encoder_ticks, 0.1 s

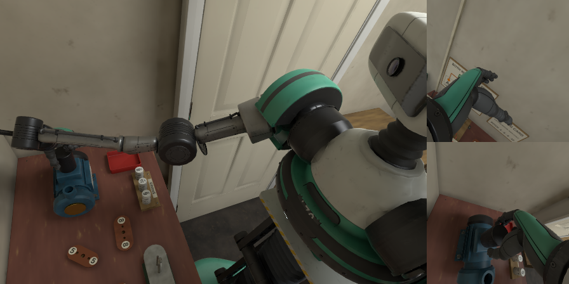R joints 57 12 10 39 -39 -99 92, 561 -473 1047, 1 0 -100, -38 -93 -1, 59, tips 15 9 125, 24 84 125, 7 84 126, -10 40 66, -21 40 60. L joints 39 22 -8 134 16 -88 95, 505 163 1429, 70 -65 -30, -69 -72 -8, 96, tips 15 12 123, 21 -106 124, 4 -106 125, -13 -107 122, -28 -104 102. Torso joints 438. Base. Camera 419 119 1671, -39 -61 -69, -91 38 18
2701,2182,2158,2490,1608,921,3091,59,15,9,125,24,84,125,7,84,126,-10,40,66,-21,40,60,2487,2304,1959,3569,2233,1049,3133,96,15,12,123,21,-106,124,4,-106,125,-13,-107,122,-28,-104,102,438,0,0,2048

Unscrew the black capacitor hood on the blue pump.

2720,2183,2161,2460,1603,914,3120,39,15,20,125,24,72,125,7,72,126,-10,40,65,-21,40,60,2487,2304,1960,3569,2234,1048,3133,96,15,12,123,21,-106,124,4,-106,125,-13,-107,122,-28,-104,102,438,0,0,2048
